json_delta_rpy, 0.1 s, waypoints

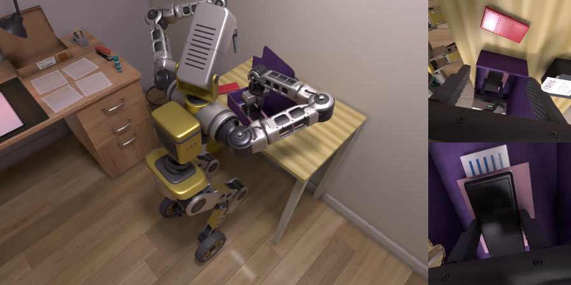R 318 -39 37, 0 0 -100, 97 -25 0, 55. L 367 199 208, -10 -36 -93, 97 -24 -1, 81. Base. Camera -413 -624 940, 41 48 -77, 76 -65 -1

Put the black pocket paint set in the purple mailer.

{"right": {"position": {"x": 0.1, "y": -0.4, "z": 29.9}, "rotation": {"roll": -0.1, "pitch": -0.1, "yaw": -0.2}, "grip": 0.63}, "left": {"position": {"x": 37.3, "y": -41.0, "z": 30.0}, "rotation": {"roll": 0.4, "pitch": 0.1, "yaw": 0.0}, "grip": 0.63}, "base": {"forward": -0.1, "left": 0.0, "turn_left": 0.0}}
